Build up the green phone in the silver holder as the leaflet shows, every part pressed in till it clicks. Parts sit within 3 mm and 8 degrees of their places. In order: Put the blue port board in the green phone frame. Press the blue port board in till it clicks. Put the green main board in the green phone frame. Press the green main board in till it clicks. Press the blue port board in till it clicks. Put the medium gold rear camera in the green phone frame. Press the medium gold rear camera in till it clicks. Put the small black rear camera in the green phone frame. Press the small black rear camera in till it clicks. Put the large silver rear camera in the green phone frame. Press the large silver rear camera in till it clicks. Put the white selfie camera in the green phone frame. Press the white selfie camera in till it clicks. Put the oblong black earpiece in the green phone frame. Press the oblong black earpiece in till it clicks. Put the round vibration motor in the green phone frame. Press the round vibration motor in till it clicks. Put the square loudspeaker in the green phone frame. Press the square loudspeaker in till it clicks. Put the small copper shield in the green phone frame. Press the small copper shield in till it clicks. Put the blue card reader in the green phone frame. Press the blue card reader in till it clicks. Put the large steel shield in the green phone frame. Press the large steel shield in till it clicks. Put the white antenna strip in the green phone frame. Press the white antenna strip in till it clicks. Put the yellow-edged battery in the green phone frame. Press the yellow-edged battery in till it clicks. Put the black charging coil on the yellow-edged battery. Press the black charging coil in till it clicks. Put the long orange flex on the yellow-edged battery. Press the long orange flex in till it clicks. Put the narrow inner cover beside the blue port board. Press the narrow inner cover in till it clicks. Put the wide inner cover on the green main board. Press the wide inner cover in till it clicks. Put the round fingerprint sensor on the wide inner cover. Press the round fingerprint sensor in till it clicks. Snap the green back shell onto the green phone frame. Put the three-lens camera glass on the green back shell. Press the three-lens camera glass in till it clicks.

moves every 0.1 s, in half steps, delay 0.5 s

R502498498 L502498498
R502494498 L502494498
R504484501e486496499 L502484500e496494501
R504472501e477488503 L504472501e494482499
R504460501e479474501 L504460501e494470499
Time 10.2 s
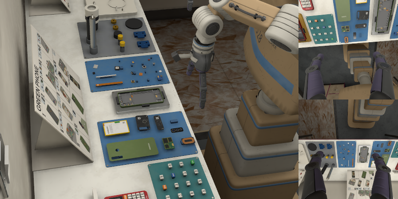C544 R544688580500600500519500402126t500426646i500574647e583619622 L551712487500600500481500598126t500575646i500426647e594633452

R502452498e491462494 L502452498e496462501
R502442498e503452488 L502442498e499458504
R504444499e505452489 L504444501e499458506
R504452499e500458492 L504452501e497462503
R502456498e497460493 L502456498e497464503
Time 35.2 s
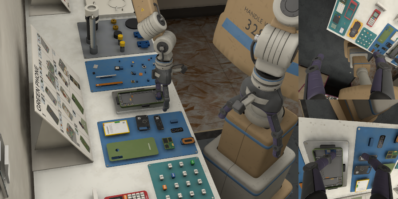C544 R529764524503599483523483404067t500460644i500543646e501664577 L568669404500600500430500572126t500575646i500426647e621595397

R512492437501438515500t500510491i500497497e478530415
R512496429500430516500t500508494i500496499
R512498427500426516500t500505497
R513504425496424518500t500501503i500495499
R513506425494424517500t500506501i500481492
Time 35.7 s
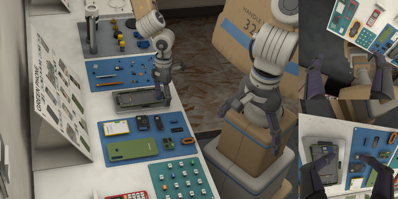C544 R530761521505598482534481408055t500461639i500532633e500664575 L567669405500600500430500572126t500575646i500426647e621595397

R515512425493424515500t500503499i500499500
R514514427491426514500t500501498i500504502
R512516435489434512500e505508452
R510514447490444508500
R507512459492456506500
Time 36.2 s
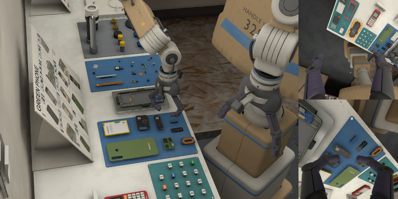C544 R532761503503599483583489446038t500472631i500526630e496672553 L567669404500600500430500572126t500575646i500426647e621595397

R507510471493468505500
R504506482495482503500
R504504491498490502500
R503500497498496500500
hold
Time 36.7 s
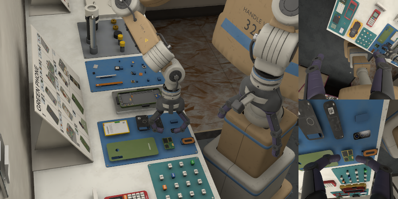C544 R535765485504597478600497505035t500474630i500525631e497675538 L568669404500600500430500572126t500575646i500426647e621595397

hold
hold
hold
R500508500
R498516500
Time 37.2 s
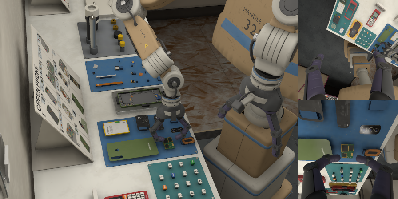C544 R535768480506597475597500522036t500473630i500526631e498676536 L568669404500600500430500572126t500575646i500426647e621595397

R500518500
R502514502
R502508500
R502504500
hold
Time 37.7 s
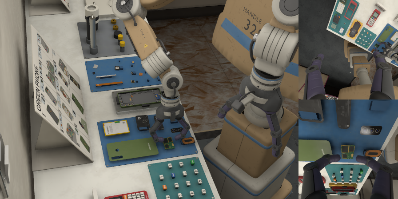C544 R535769480506597475598500522036t500473630i500526631e498676536 L568669404500600500430500572126t500575646i500426647e621595397

hold
hold
Rt500506500i500495500
hold
Rt500502500i500498500
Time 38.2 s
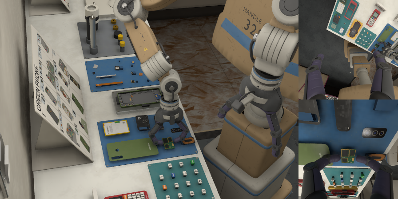C544 R535772480506597475598500522036t500473630i500526631e499678536 L568669404500600500430500572126t500575646i500426647e621595397

Rt500501499i500497499
Rt500502498i500495498
hold
Rt500503499i500495498
Rt500502499i500497499
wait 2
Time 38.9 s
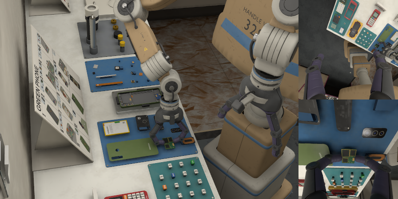C544 R535772480506597475598500522029t500477630i500523631e499678537 L568669404500600500430500572126t500575646i500426647e621595397

R502490500
R502482500
R502474500
R499472504
R487474522500500502500
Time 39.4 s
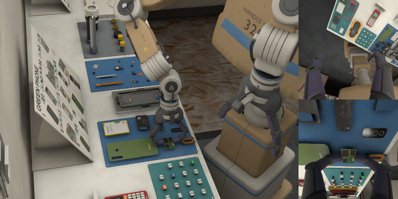C544 R535772480506597475598500522028t500478630i500522630e499678537 L568669404500600500430500572126t500575646i500426647e621595397

R470478544
R449480571499500504500
R437482588499502506500
R429486599
R423490606499500504500
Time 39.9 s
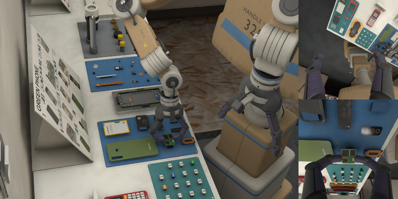C544 R534767481506597475598500522028t500478630i500522630e498676537 L568669404500600500430500572126t500575646i500426647e621595397

R423496608499500506500
R426500602499502506500
R434504594499502506500
R441506581499500506500
R455508562
